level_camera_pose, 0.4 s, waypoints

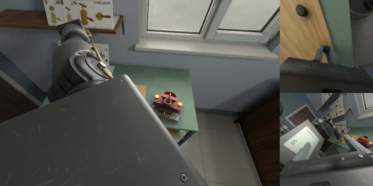R 321 227 -3, -79 7 61, 59 36 72, 110. L -218 786 454, 0 100 2, -62 1 -79, 21. Head 60 54. Camera 829, 0 81 59, 100 0 0
R580557249421507561559536572110 L445697364500600502438501421021 E500500

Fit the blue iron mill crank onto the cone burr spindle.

L462684364498597522478521405010
